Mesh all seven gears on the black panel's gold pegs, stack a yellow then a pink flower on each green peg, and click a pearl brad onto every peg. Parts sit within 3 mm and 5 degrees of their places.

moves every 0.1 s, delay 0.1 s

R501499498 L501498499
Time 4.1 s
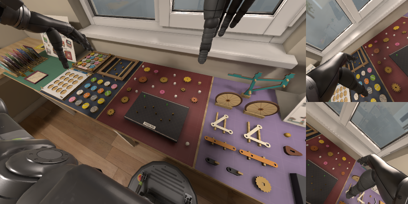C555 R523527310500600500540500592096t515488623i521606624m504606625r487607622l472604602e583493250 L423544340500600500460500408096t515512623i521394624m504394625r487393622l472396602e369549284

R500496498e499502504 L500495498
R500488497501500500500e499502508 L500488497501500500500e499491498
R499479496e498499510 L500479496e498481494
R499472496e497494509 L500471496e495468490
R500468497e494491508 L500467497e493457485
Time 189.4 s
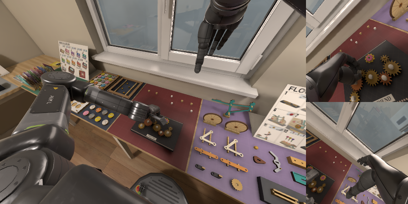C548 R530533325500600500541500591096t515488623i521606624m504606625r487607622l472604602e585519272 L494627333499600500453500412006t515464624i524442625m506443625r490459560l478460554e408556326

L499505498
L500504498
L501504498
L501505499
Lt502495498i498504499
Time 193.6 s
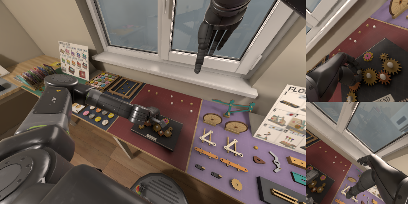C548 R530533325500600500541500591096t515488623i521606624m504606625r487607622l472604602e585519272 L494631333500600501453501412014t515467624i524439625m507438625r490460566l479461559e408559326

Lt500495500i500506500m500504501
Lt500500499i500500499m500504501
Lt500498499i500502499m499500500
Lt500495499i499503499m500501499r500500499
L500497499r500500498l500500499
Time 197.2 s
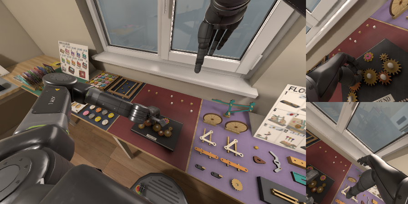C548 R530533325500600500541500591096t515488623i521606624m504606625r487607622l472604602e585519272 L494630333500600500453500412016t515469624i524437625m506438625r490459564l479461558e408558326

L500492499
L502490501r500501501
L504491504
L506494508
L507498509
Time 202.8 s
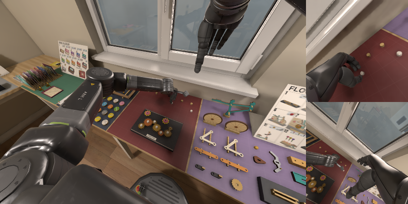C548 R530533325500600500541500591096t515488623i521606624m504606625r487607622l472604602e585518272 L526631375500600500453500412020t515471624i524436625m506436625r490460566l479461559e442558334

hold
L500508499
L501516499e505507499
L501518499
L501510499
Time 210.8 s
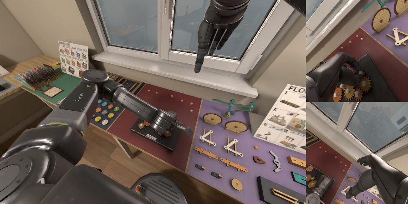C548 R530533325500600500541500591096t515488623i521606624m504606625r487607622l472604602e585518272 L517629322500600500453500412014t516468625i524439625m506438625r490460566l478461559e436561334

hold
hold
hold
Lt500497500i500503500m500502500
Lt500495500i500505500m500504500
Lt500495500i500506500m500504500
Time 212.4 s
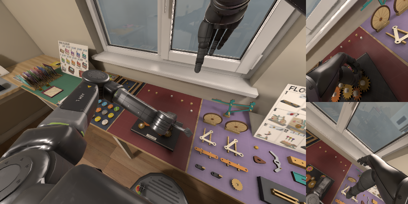C548 R530533325500600500541500591096t515488623i521606624m504606625r487607622l472604602e585518272 L516629322500600500453500412002t515462624i524445625m506444624r490459563l479460557e436560334

Li500503500
Li500501500
Lt500501501m500501500r500501503l500501503
Lt500498501i500502500m500504500
hold
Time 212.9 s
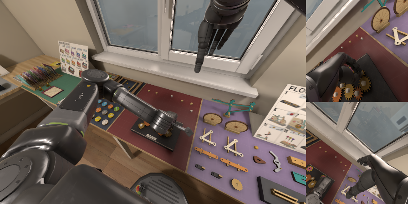C548 R530533325500600500541500591096t515488623i521606624m504606625r487607622l472604602e585518272 L517628322500600500453500412000t515461624i523448625m506445625r490460564l478461558e436560334

L500497499t500507500i500491500m500493500r500500501
L500495499t500511500i500487501m500488500
L505492503i500487501
L513490511i500494500
L526491521
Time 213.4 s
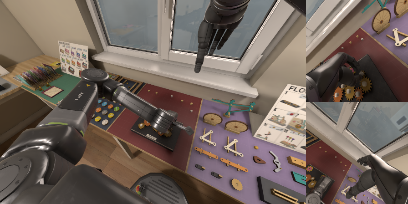C548 R530533325500600500541500591096t515488623i521606624m504606625r487607622l472604602e585518272 L519626324500600500453500412019t515470624i523436626m506436625r490460566l478461560e437559334

L536494529e524494502
L543498535e530496501
L545501538e533498500
L545505537e535503498
L544507537e536506496
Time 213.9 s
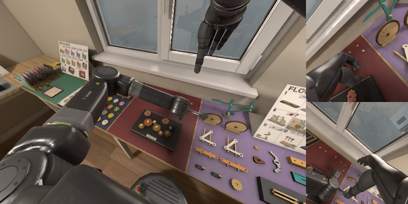C548 R530533325500600500541500591096t515488623i521606624m504606625r487607622l472604602e585518272 L536626338499600500453499412020t515470624i523436625m506435625r490460566l478461560e448557334

L542508535e536508494
L538509531e534509493
L531509525e530509492
L522507518501500499500e522507493
L513504511
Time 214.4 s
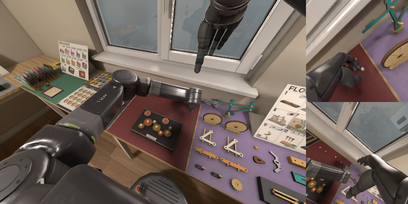C548 R530533325500600500541500591096t515488623i521606624m504606625r487607622l472604602e584518272 L556630355500600500453499412020t515470624i523436625m506435625r490460566l478461560e467561330

L505504504
L501503501
hold
L499500499
hold
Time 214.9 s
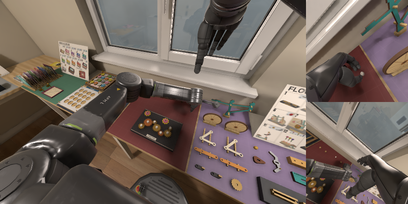C548 R530533325500600500541500591096t515488623i521606624m504606625r487607622l472604602e585519272 L557632356500600500453500412020t515470624i523436625m506435625r490460566l478461560e469562330

hold
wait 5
L499507500
L499515500
L500517499
L500510499
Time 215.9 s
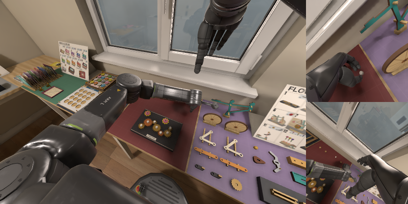C548 R530533325500600500541500591096t515488623i521606624m504606625r487607622l472604602e585519272 L557636356500600500453500412020t515470624i523436625m506435625r490460566l478461560e469565329

L500504499500500500500
hold
hold
hold
Lt500497500i500503500m500502500
Lt500495500i500505500m500504500
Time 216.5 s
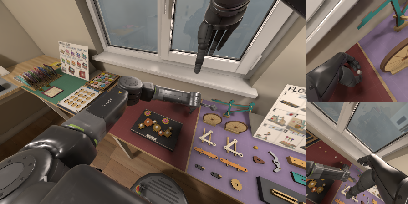C548 R530533325500600500541500591096t515488623i521606624m504606625r487607622l472604602e585519272 L557638356500600500453500412020t515470624i523436625m506435625r490460566l478461560e470566329

Li500505500m500504500
Lt500494500i500505500m500505500
Lt500493499i500504500m500505500
Lt501495499i500502500m500502500
Lt501491497i500503499m500502499r500500499l501499499
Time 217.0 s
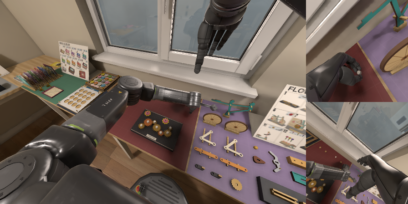C548 R530533325500600500541500591096t515488623i521606624m504606625r487607622l472604602e585519272 L557638356500600500453500412010t514468625i524443626m506442625r490460566l478461560e470566329

L500500499t501490498i500503499m500502499r500500497l501499498
L500496499t501491498l501500497
L498491498i499503499r500500497l500500497
L490486495t501494498r500500497
L479484490i499504499l500499498
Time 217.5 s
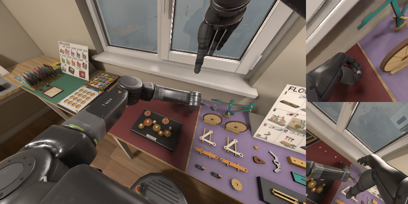C548 R530533325500600500541500591096t515488623i521606624m504606625r487607622l472604602e585519272 L557636356500600500453500412007t515464625i524443625m507442625r490460562l479461556e468564330

L465484485r500499498l500499498e467486511
L456484480
L450486477
L448487476r500499499
L448491476e453491501
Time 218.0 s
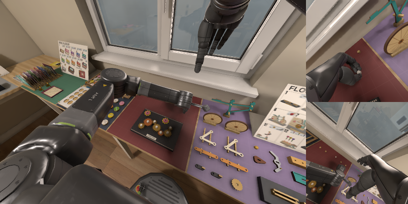C548 R530533325500600500541500591096t515488623i521606624m504606625r487607622l472604602e585518272 L538628347501600501453501412007t515465624i524444626m507442625r490459560l478460554e447559334

L449493476
L453495477
L458496480
L468498485
L478499490
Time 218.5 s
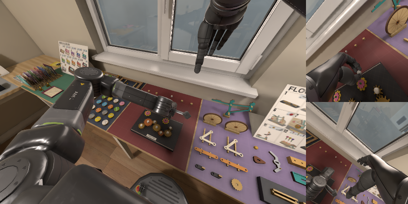C548 R530533325500600500541500591096t515488623i521606624m504606625r487607622l472604602e585519272 L515626338501600501453501412007t515465624i524444626m507442625r490459559l478460554e427557333

L490501494
L497502497
L500502498
hold
hold
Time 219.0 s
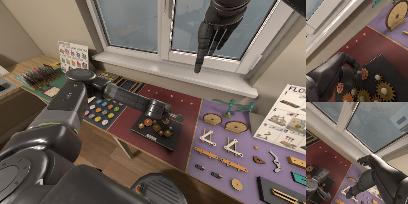C548 R530533325500600500541500591096t515488623i521606624m504606625r487607622l472604602e585519272 L511627336500600500453500412007t515465624i524444626m507442625r490459559l478460554e425558332

hold
hold
L501499499
L502499499t500495499m499503499
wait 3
L501501498
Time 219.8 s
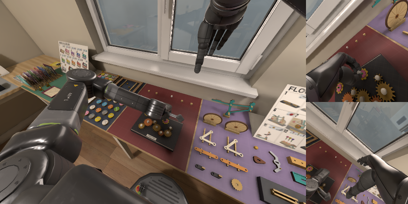C548 R530533325500600500541500591096t515488623i521606624m504606625r487607622l472604602e585518272 L511627336500600500453500412007t514465625i524444626m506443625r490459559l478460554e425558332

L501504498
L501505498
L500504498e503499501
L500503499e503500500
L500504499e502501500
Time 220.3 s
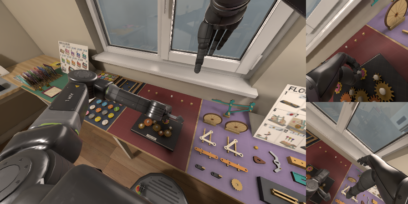C548 R530533325500600500541500591096t515488623i521606624m504606625r487607622l472604602e585518272 L511629335500600500453500412007t514465625i524444626m506443625r490459559l478460554e426558332

hold
hold
hold
Lt500496499i499503499
Lt500499500i500501500m500501500
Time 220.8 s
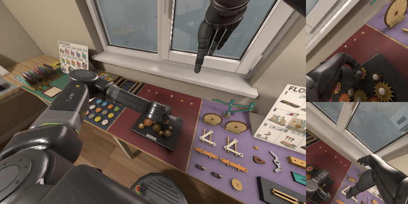C548 R530533325500600500541500591096t515488623i521606624m504606625r487607622l472604602e585518272 L511630335500600500453500412007t514465625i524444626m506443625r490459559l478460554e426559332

Lt500501500i500499500m500499500
Lt500501500i500499500m500498500
Lt500502500i500498500m500498500
Lt500502500i500497500m500497500
Lt500503500i500497500
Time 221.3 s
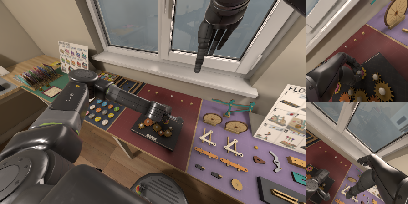C548 R530533325500600500541500591096t515488623i521606624m504606625r487607622l472604602e585518272 L511630335500600500453500412010t514467625i524442626m506441625r490459559l478460554e426559332

L501499499i500496500r500500501l500500501
Lt501501500i500498500r500500502l500500502
hold
L500498499t501499500r500500502l500500502
L500494499r500500502
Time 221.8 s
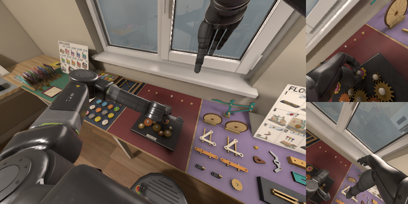C548 R530533325500600500541500591096t515488623i521606624m504606625r487607622l472604602e585518272 L511630335500600500453500412016t515469625i524438626m506439625r490459561l478460556e426559332

L501490500m501500500l500500502
L503489503r500500502
L504492506r500500502
L505496508l501500501
L505500508r500501501
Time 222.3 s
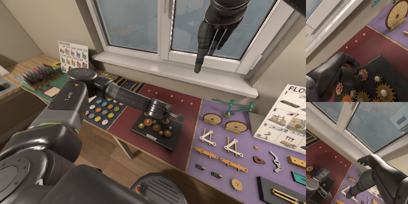C548 R530533325500600500541500591096t515488623i521606624m504606625r487607622l472604602e585518272 L512627337500600500453500412015t515468625i524438626m507439625r490459564l478460558e426557332

L504507505r500501501
L502512502l500501501
L500511499t500499499r500500501
L499509499
L499503500
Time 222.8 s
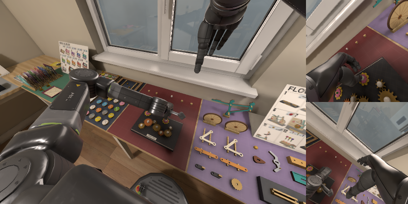C547 R530533325500600500541500591096t515488623i521606624m504606625r487607622l472604602e585519273 L514628340501600500453500412015t514469624i524438626m507439625r490460566l479461559e427558333

L498497500
L497495496
L496494491
L495497488e497496500
L495502489e499499500
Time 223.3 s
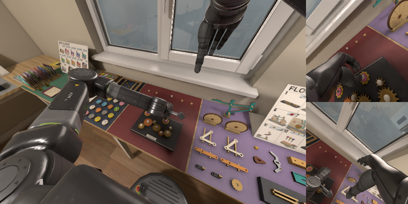C548 R530533325500600500541500591096t515488623i521606624m504606625r487607622l472604602e585518272 L512627337500600500453500412014t515468624i524438626m507439625r490459566l478461559e426557332

L497507493
L499511497
L500508499
hold
hold
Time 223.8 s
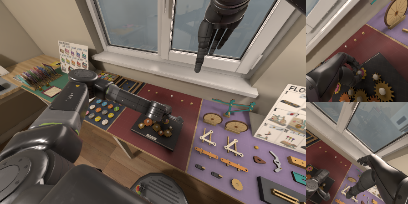C548 R530533325500600500541500591096t515488623i521606624m504606625r487607622l472604602e585518272 L511630335500600500453500412014t515468624i524438626m507439625r490459566l478461559e426559332

hold
Lt500497500i500506499m500505500
hold
Lt500497501i500506500m500505500
Lt500497500i500501500m500501500
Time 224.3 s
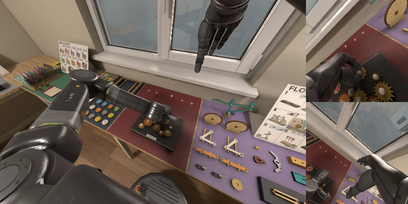C548 R530533325500600500541500591096t515488623i521606624m504606625r487607622l472604602e585518272 L511630335500600500453500412009t515466624i524443625m507442626r490459566l478461559e426559332

Lt500498499m499501499r500500499
Li499500499r500500498l500500498
L501498499t500497499i499502499m500504499
L501496499m500503500r500500498
L501493499i500503500l501500499
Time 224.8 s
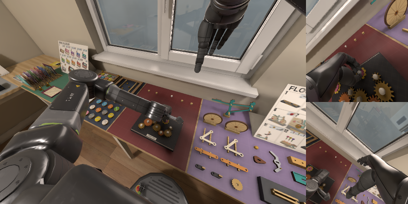C548 R530533325500600500541500591096t515488623i521606624m504606625r487607622l472604602e585518272 L511630335500600500453500412008t515465624i524443625m506443625r490459564l478461558e426558332

L500492498
L500493499r500500499
hold
Lt500499500m500501499
hold
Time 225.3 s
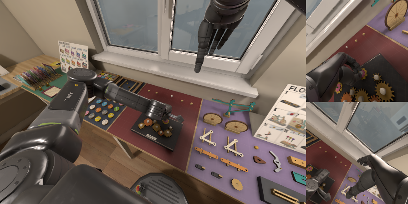C548 R530533325500600500541500591096t515488623i521606624m504606625r487607622l472604602e585518272 L511628335500600500453500412002t515462624i524445625m506446625r490460563l479461557e425557332

Lt500498501i500504500m500504500r500500503l500500503
Lt500504501i500496501m500494501r500500502l500500502
L500497498t500509501i500490500m500489501
L501495500i500488500m500489500r500500501l500500501
L504491509i500493500
L507490521
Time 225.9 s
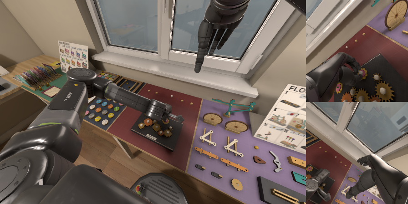C548 R530533325500600500541500591096t515488623i521606624m504606625r487607622l472604602e585518272 L511627335500600500453500412016t515469625i524438625m506437625r491460565l479461559e425557332

L511492536e506490502
L514496546
L516498552
L516500551
L515502552e520501503
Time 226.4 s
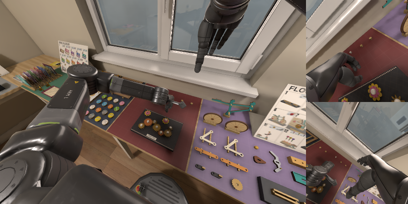C548 R530533325500600500541500591096t515488623i521606624m504606625r487607622l472604602e585518272 L517625353500600500453500412020t515471625i524436626m506436625r491460566l479461560e429554333

L515504551e524502503
L515506551e528504503
L515508550
L514508546
L513507540
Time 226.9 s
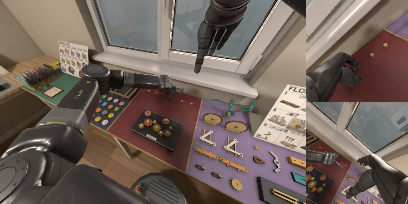C548 R530533325500600500541500591096t515488623i521606624m504606625r487607622l472604602e585518272 L525628381500600499453499412020t515471625i524436626m506436625r491460566l479461560e443557334

L510507530
L507505520
L503504509
L501503502
L500502500
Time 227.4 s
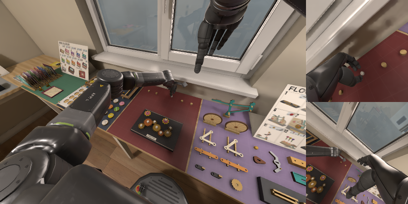C548 R530533325500600500541500591096t515488623i521606624m504606625r487607622l472604602e585518272 L529631393500600500453500412020t515471625i524436626m506436625r491460566l479461560e451561333

hold
hold
hold
L500507498
L500515497500500501500
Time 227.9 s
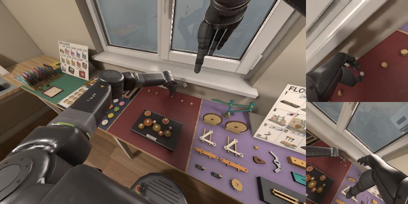C548 R530533325500600500541500591096t515488623i521606624m504606625r487607622l472604602e585518272 L529633393500600500453500412020t515471625i524436626m506436625r491460566l479461560e451561333

L500516497
L500510499
hold
L500501499
hold
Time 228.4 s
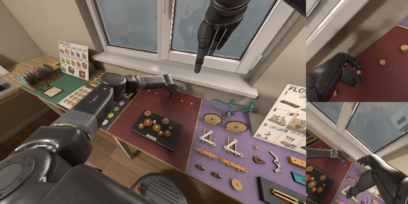C548 R530533325500600500541500591096t515488623i521606624m504606625r487607622l472604602e585518272 L529637393499600500453500412020t515471625i524436626m506436625r491460566l479461560e453564333

Lt500500499
hold
Lt500493500i500506500m500505500
Lt500496500
Lt500496500i500506500m500505500
Lt500495500i500506499m500505500
Lt500496499i499505498m500501499l500500499
